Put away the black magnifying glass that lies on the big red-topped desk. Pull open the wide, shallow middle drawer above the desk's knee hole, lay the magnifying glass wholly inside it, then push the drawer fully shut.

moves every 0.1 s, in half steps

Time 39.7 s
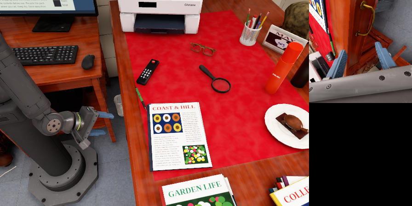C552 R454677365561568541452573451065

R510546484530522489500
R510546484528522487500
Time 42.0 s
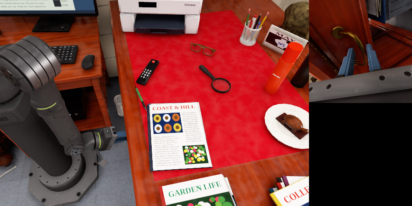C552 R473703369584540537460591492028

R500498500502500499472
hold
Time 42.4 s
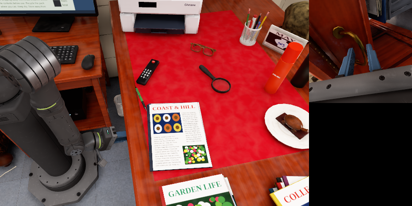C552 R473703369584539538460591493025

hold
hold
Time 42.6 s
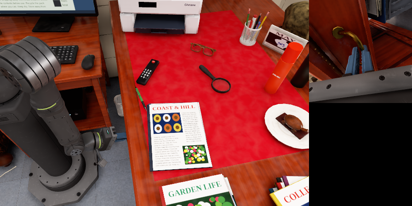C552 R473703369584540538460591492008

R500500500
R500500500500500500500
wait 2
R480500496
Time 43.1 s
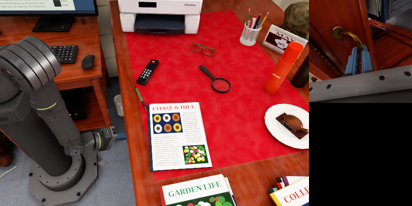C552 R473703369584540538460591492008

R458500492
R426500485
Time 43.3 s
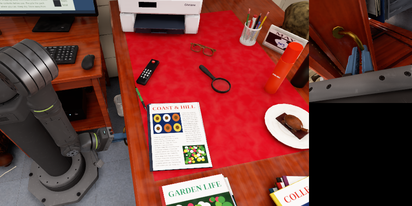C552 R469703368584539538461592492008

R404500481
R393500478
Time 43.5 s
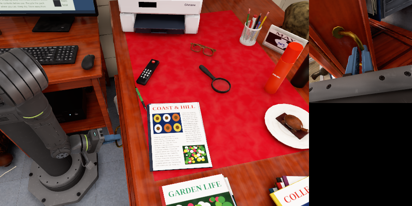C552 R462703366584539538461592492008

R393500478
R393500478
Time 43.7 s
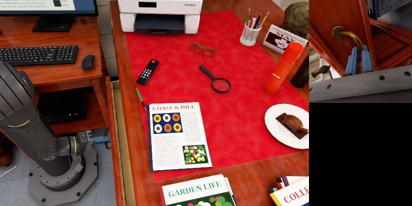C552 R448703363584539538461592492008

R393500478
R396500480
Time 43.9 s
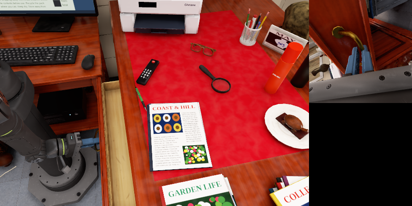C552 R438703361584539538461592492008

R396500480
R396500480
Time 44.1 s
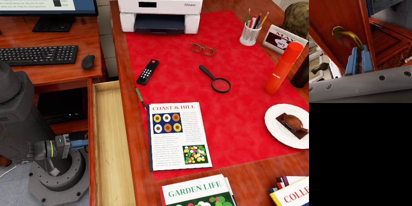C552 R430703360584539538461592492008

R394500480
R396500480
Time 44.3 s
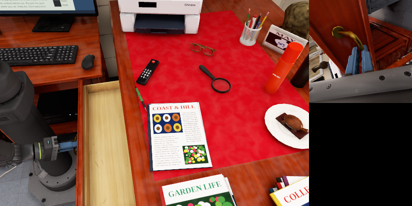C552 R417703357584539538461592492008

R402500482
R423500486
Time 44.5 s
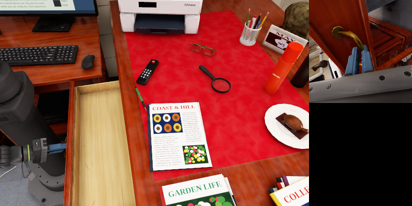C552 R408703355584539538461592492008

R445500490501502502522
R467500495
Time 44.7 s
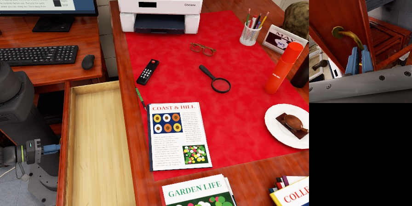C552 R404703355584539538461592492008

hold
hold
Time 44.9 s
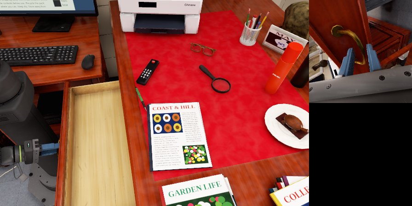C552 R402703354584540538460591492030

R498500501500500500500
R500500500
hold
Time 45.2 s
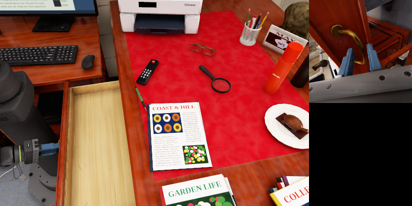C552 R402703354584540538460591492030

hold
hold
R488494493499506502500
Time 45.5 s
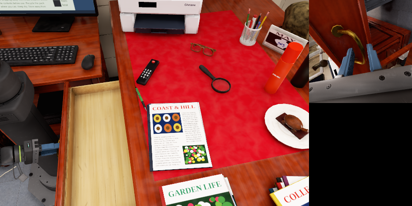C552 R402703354584540538460591492030

R474488485497512505500
R464472479494514508500
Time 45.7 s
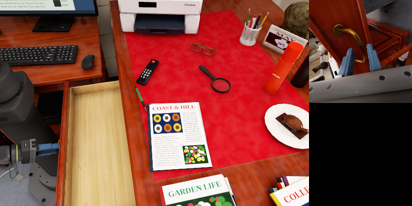C552 R399702353584541534458591493030

R462454478490514509500
R472428483484508509500
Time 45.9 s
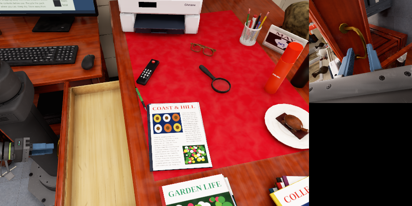C552 R395697351585546528455589492030

R489408491478502511500
R501396498474500510500
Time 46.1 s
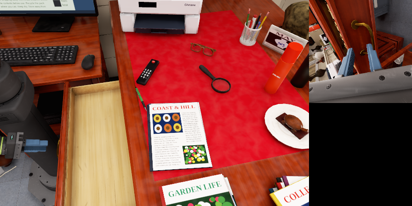C552 R394687349583551523451586486030

R511394503471498509540
R533406511471492507540
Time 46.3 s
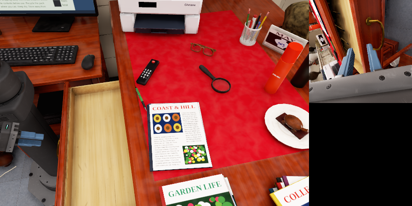C552 R395676349581556518448582477030

R555418521470486505540
R576434531473480500540
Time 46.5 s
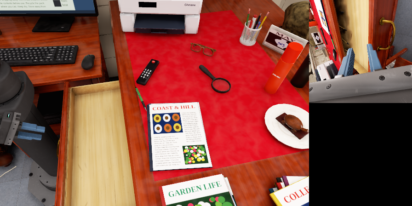C552 R398669351579559516447579468030

R589452538477476499540
R598470539480476498540
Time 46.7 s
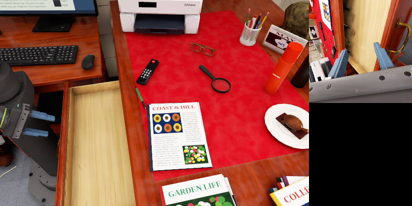C552 R410662355577562517451574453070

R598480541485478498540
R603488542487482498500
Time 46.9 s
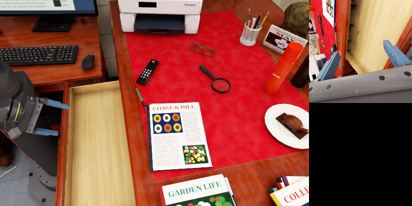C552 R420659360575563519455571445110

R600490541489484497500
R602492540489486497500
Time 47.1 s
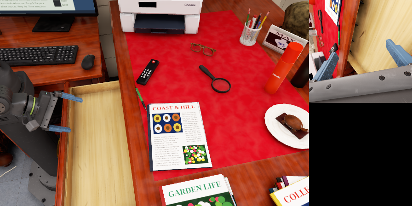C552 R431658364575563521459568439110

R602492540487488498500
R600494539487492498500
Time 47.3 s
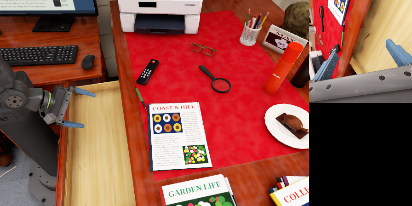C552 R440657368574563521462566435110

R604492539487492498500
R604492539485494498500
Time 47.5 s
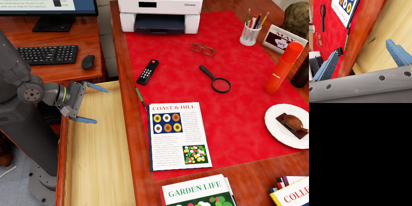C552 R453656373574564520465562430110

R602494538485494498500
R602494538485494498500
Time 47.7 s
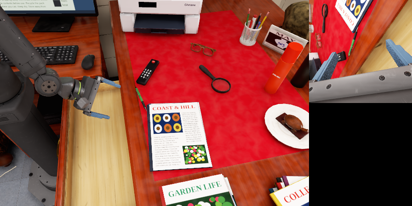C552 R464655377574565518467558426110

R605492537485494498500
R601492536483496499500
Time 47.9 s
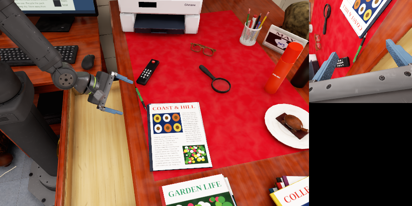C552 R476654382574566516469554422110

R601494536483496499500
R599492537483494499500
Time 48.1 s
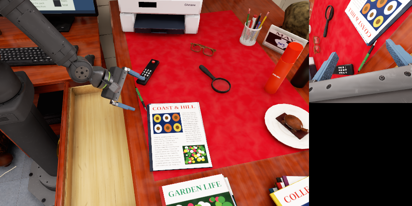C552 R487654386574567513470549418110

R602492538484494501500
R602490538484494501500
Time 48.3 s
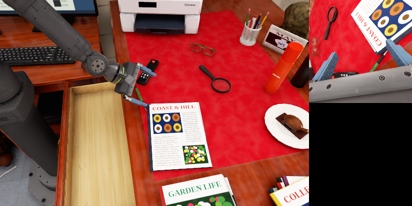C552 R495653389573567511472544415110

R601490536481496500500
R602492538481496500500
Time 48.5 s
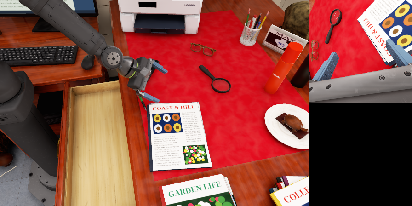C552 R509652394573568507474537411110

R602492540481494500500
R601490536481494500500
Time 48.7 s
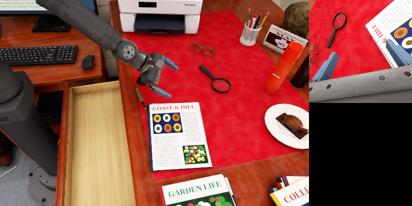C552 R517651397572569504475532409110

R601490536481494500500
R603492537481494500500
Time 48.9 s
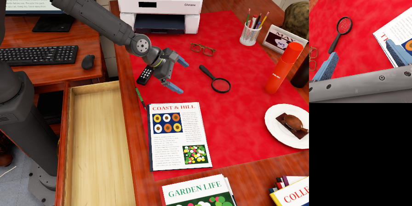C552 R531650402572569500477524405110

R603496537481494500500
R605502537481494500500
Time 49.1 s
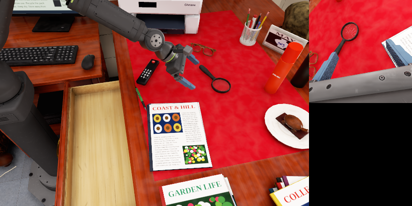C552 R542650406572569497480517404110

R603506536483496499500
R601512536482496497500
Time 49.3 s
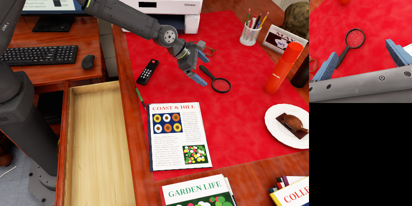C552 R553651410572569493481510402110

R592514533482496497500
R570514525487496498500
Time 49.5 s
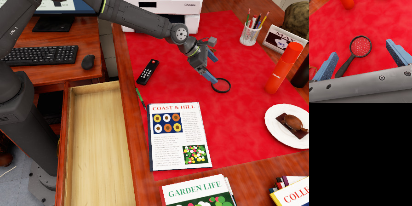C552 R563652414573568490483504402110

R549508516493498498500
R528504508
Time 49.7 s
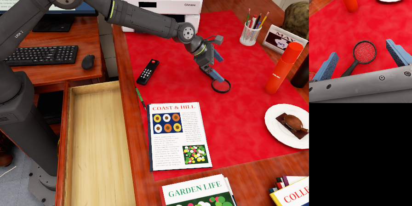C552 R569653416573567489484501401110

R509502501498500499500
hold
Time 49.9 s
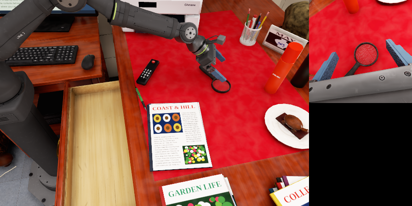C552 R570653416573567488484500401110

hold
R506520498
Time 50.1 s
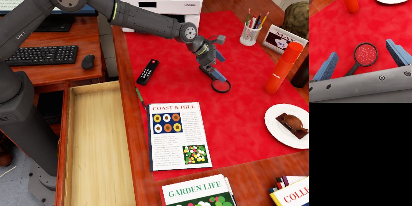C552 R570654416573567488484500401110

R511544496
R515562495
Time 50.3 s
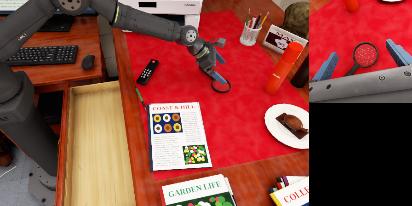C552 R571656416573567488484500401110

R515566495
R511556496
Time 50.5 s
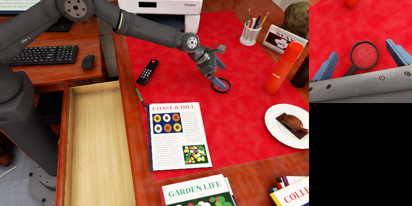C552 R573665416573567488484500401110

R505546496
R501536498
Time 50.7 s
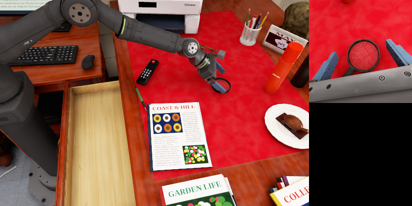C552 R573669415573567488484500401110

R500534500
R500520500
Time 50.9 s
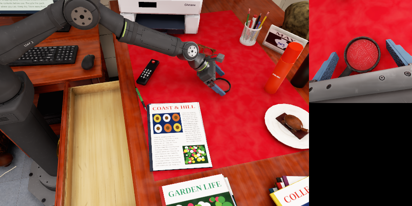C552 R574674415573567488484500401110

R500506500
hold
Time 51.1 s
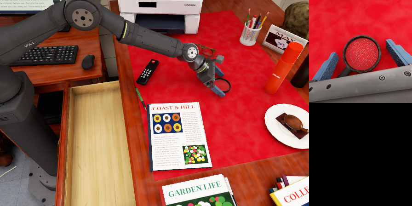C552 R574675415573567488484500401110

R500500500500500500460
R500500500500500500460
R500500500500500500460
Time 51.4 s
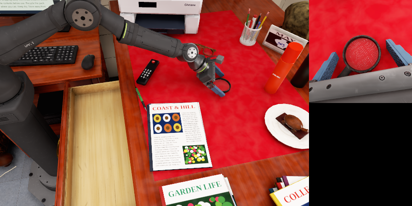C552 R574675415573567488484500401110

hold
R500500500500500500460
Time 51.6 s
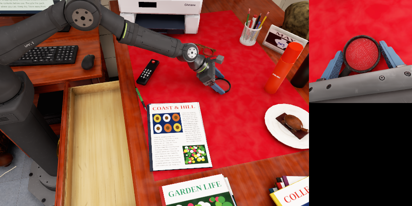C552 R574675415573567488484500401083

R500500500500500500490
R500500500500500500490
R500500500500500500490
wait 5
R500482500
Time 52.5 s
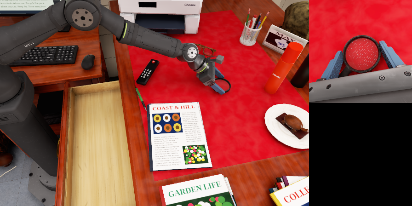C552 R573675415573567488484500401083

R500462500
R493444498
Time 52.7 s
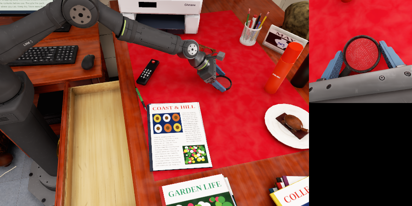C552 R573669415573567488484500401083

R486442494
R483438491
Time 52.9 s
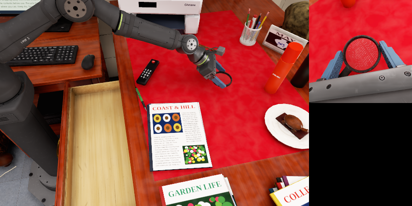C552 R572663414573567488484500401083

R481446491
R488466495
